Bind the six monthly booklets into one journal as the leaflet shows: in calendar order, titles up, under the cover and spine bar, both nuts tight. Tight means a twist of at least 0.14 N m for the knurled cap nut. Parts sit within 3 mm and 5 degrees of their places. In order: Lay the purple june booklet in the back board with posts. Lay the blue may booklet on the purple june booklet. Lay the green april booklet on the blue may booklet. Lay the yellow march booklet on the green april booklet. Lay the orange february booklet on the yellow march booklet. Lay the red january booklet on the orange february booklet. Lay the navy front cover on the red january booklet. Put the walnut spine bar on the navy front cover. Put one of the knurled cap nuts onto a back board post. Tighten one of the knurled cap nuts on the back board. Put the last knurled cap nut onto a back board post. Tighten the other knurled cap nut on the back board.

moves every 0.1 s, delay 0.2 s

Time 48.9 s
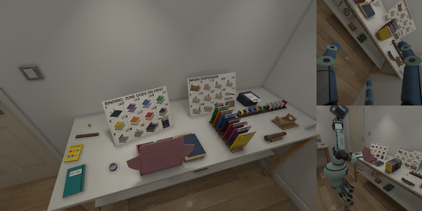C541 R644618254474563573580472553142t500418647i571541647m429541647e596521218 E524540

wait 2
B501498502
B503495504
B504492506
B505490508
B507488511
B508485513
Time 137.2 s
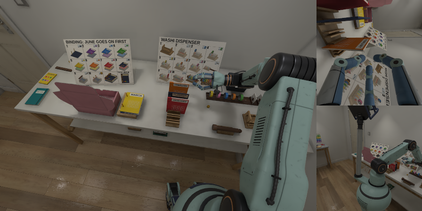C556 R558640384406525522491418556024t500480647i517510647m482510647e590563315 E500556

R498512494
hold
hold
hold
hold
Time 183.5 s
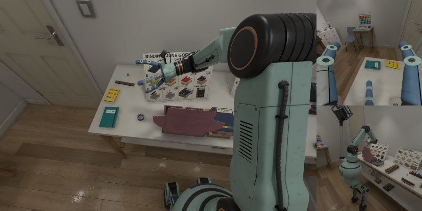C556 R488607356404522482497556583142t500418647i571541647m429541647e555535302 E500556

B509539498
B509539498
B509539498
B509538498
B509537498
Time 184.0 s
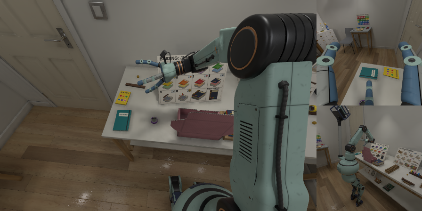C556 R488607356404522482497556583142t500418647i571541647m429541647e555535302 E500556

B509536498
B508535498
B508535498
B508534498
B508534498
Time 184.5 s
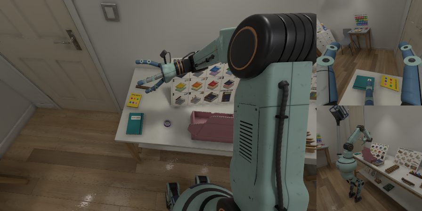C556 R488607356404522482497556583142t500418647i571541647m429541647e555535302 E500556

B507533499
B507531499
B507531498
B507530498
B507529499
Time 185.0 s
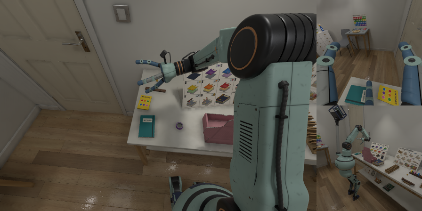C556 R488607356404522482497556583142t500418647i571541647m429541647e555535302 E500556

B506527499
B506526499
B506525499
B506524499
B505523498
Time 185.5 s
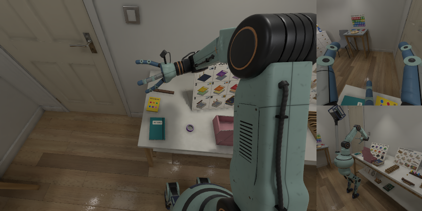C556 R488607356404522482497556583142t500418647i571541647m429541647e554535303 E500556

B505522498
B505520499
B505519499
B504518499
B503517499
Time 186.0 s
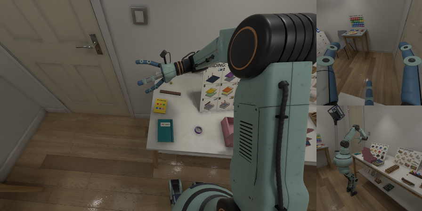C556 R488607356404522482497556583142t500418647i571541647m429541647e554535302 E500556

B503515500
B503513500
B503511499
B503510499
B502509500
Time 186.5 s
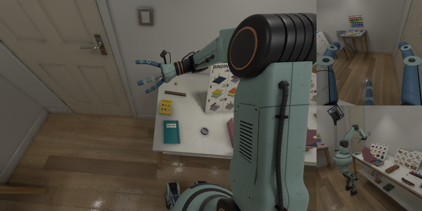C556 R488607356404522482497556583142t500418647i571541647m429541647e554535303 E500556

B501507500
B501506500
B501504499
B501503500
hold
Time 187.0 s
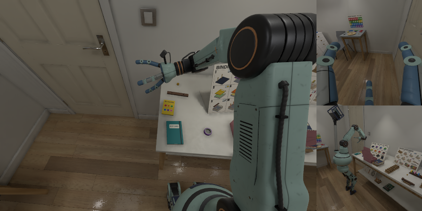C556 R488607356404522482497556583142t500418647i571541647m429541647e553535303 E500556

hold
hold
R499501505505504500500t500503500i497498500m503498500
R497503511511508500500t500512500i489494500m511494500
R497505518515511498500t500512500
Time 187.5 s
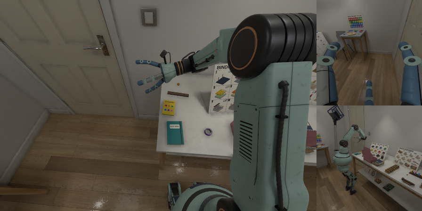C556 R487607356404522483498555584142t500418647i571541647m429541647e553535303 E500556

R499506524519514497500t500510500i491495500m509495500
R502507527520515495500t500507500i491495500m509495500
R504508530520516493500t500505500i491495500m509494500
R508508532519516491500t500505500i491495500m509495500
R511509532518515489500t500506500i491495500m509495500
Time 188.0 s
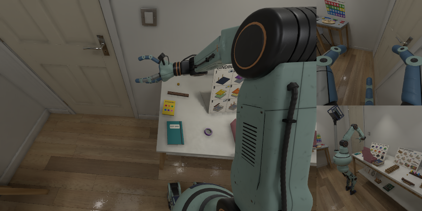C556 R487610367404527510517529594119t500432647i558534647m442534647e553532300 E500556

R515510532517515487500t500507500i491494500m510495500
R518511532515515486500t500508500i491494500m510494500
R521512530513515484500t500508500i490494499m510494499
R524513529512514483500t500508500i490495495m510494494
R527514527510513482500t500508500i490494491m510494490
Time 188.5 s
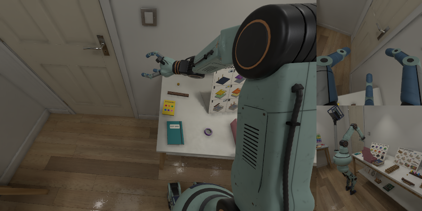C556 R495616388421537548547487587088t500443647i544525647m457525647e552530298 E500556

R529516525508513480500t500508500i488493487m511494487
R531517522505513479500t500511494i490494490m510494491
R533519519502512478500t500512491i496498494m504498495
R534521514499511477500t500512488i497499498m503498498
R534522510497509477500t500512490i498499499m502499499
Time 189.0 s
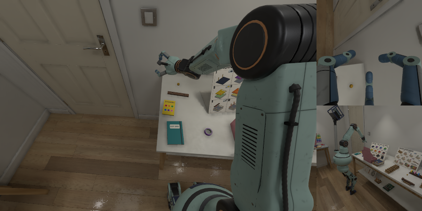C556 R511625402450552570554456571053t500458644i527515634m473515634e551530298 E500556

R532524505493507478500t500509498i494496497m506496497
R529525500490506480500t500497504i499499500m501499500
R519520497491503485500t500497500
R513514497493502490500t500499496
R511510498494502492500t500504495
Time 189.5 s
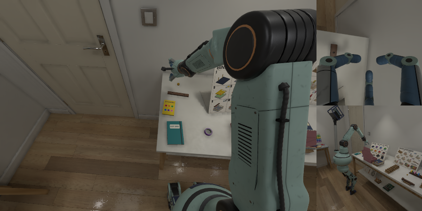C556 R529639405483572568543444571040t500468637i523513632m477513632e549533300 E500556

R509510497493500494500t500504498
R507510496493500495500t500503499i493496497m506497497
R508515493489498493500i499500500m500501500
R509523487484496491500t500501500i501501500m499501500
R506528483480494492500i503502501
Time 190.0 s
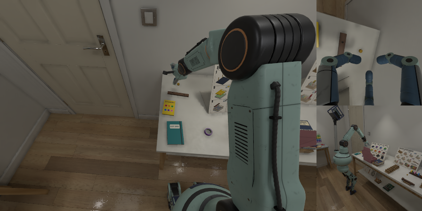C556 R535645403494581558536448577037t500472632i522512632m478513631e548535303 E500556

R501528481478492495500
R497523483481492498500
R496517488486493500500
R497510494491495501500
R499503498
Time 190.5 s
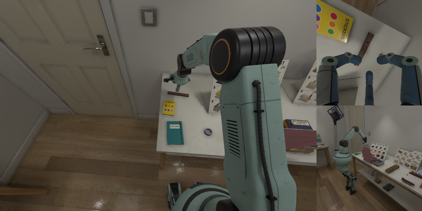C556 R536659393498597526520475595039t500472633i524514632m476514632e548543309 E500556

hold
hold
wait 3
R501500500
R501501501
hold
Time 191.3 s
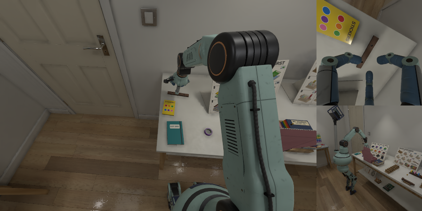C556 R536661392497598521518480596039t500472633i524514632m476514632e548546311 E500556

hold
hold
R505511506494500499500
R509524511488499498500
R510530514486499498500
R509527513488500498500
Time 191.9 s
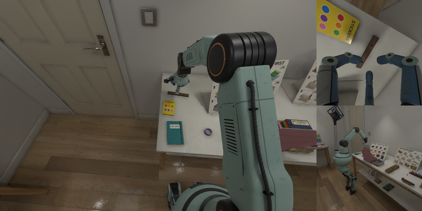C556 R537663393497598517518484597039t500472633i524514632m476514632e548549314 E500556

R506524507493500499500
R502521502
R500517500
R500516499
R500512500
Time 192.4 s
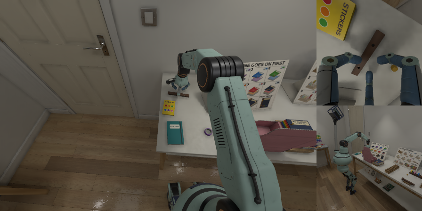C557 R541676397500600500517500599039t500472633i524514632m476514632e549569323 E500556

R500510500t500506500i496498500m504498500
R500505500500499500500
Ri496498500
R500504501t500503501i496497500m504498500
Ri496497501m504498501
